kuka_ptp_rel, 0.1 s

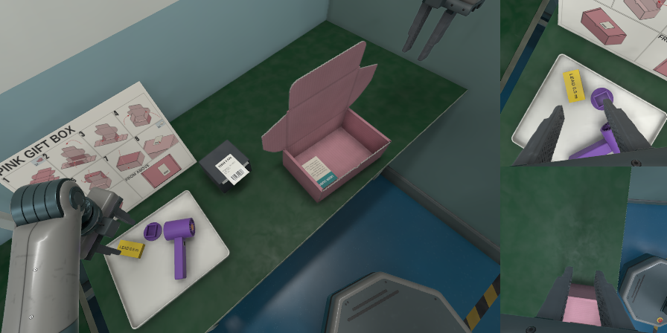R joints 104 32 -86 70 -82 105 -60, 714 -256 1002, 0 0 -100, -99 -16 0, 35. L joints 95 64 -88 75 81 -92 60, 657 616 881, 11 15 -98, 77 -64 -1, 64. Torso joints 561. Base. Camera 373 322 1441, 48 -11 -87, -42 -90 -12

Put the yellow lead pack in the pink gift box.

R: PTP_REL {A1 -0.04, A2 0.04, A3 0.00, A4 0.09, A5 -0.01, A6 -0.05, A7 0.04}
L: PTP_REL {A1 -1.49, A2 -0.02, A3 -0.14, A4 -0.45, A5 -0.18, A6 1.26, A7 0.46}
